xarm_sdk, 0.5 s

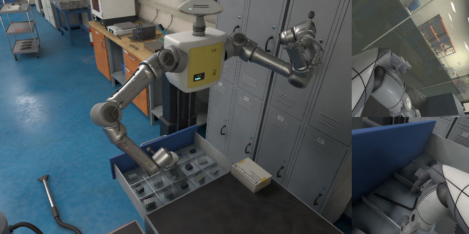R 215 -304 13, -33 -9 -94, -27 96 0, 33, tips 14 21 128, 17 93 133, 7 47 80, -11 44 71. L 600 39 696, 7 -100 -4, -94 -8 32, 104, tips 9 10 133, 25 -112 135, 7 -113 135, -11 -113 131. Camera 1145 -861 1042, -70 46 -55, 55 84 1
right.set_servo_cartesian([215.0, -303.7, 13.5, 180.0, -20.1, -164.4])
right.set_gripper_position(270)
right.move_thumb(14.2, 20.6, 127.7)
right.move_index(16.5, 92.5, 132.9)
right.move_middle(6.5, 47.0, 80.0)
right.move_ring(-10.8, 43.6, 71.3)
left.set_servo_cartesian([600.4, 39.0, 696.1, 97.3, -71.2, -2.8])
left.set_gripper_position(850)
left.move_thumb(8.8, 9.9, 133.1)
left.move_index(24.9, -112.5, 134.8)
left.move_middle(6.5, -112.5, 135.3)
left.move_ring(-11.4, -113.2, 131.3)

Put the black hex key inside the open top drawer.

right.set_servo_cartesian([216.7, -311.7, 76.2, 180.1, -20.3, -165.2])
right.set_gripper_position(448)
right.move_thumb(11.8, 7.4, 128.7)
right.move_index(13.8, 103.1, 131.3)
right.move_middle(6.5, 47.0, 79.3)
right.move_ring(-10.8, 43.6, 71.4)
left.set_servo_cartesian([601.1, 36.8, 696.3, 97.4, -71.2, -2.9])
